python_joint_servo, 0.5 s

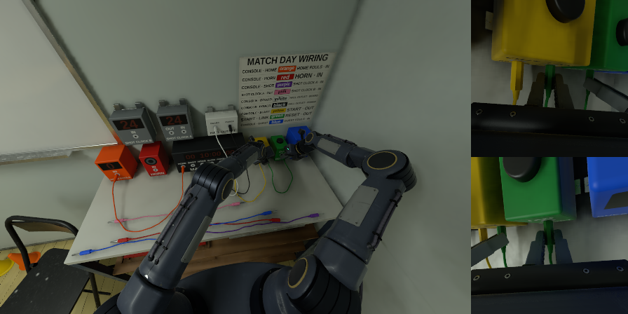R joints 44 54 35 68 -25 42 -12, 636 -379 57, 42 31 -85, 0 -94 -34, 13. L joints -40 87 -14 38 8 30 38, 639 -282 57, 42 -46 -79, 0 -87 50, 13. Torso joints 571. Base. Camera 53 -16 726, 68 -11 -72, -16 -99 0
right.servo_j([0.768, 0.948, 0.606, 1.188, -0.438, 0.725, -0.209])
right.gripper.move(0.013)
left.servo_j([-0.698, 1.522, -0.238, 0.660, 0.147, 0.524, 0.662])
left.gripper.move(0.013)
torso.move(0.571)
base.move(0.000, 0.000, 0.000)

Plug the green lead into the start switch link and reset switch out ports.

right.servo_j([0.775, 0.941, 0.609, 1.206, -0.438, 0.710, -0.211])
right.gripper.move(0.027)
left.servo_j([-0.700, 1.515, -0.237, 0.675, 0.147, 0.517, 0.661])
left.gripper.move(0.027)
base.move(0.000, 0.000, -0.001)
